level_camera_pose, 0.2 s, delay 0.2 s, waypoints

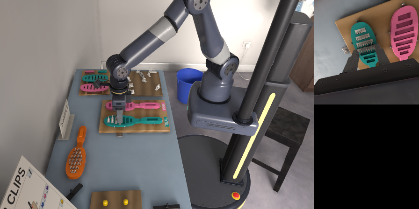R -96 672 738, 1 100 0, -9 0 100, 42. Base. Camera 717, 5 63 77, 100 -8 0
R476668435501600500491500600042 B500500500

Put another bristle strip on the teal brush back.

R476669435501600500491500600032 B500499500
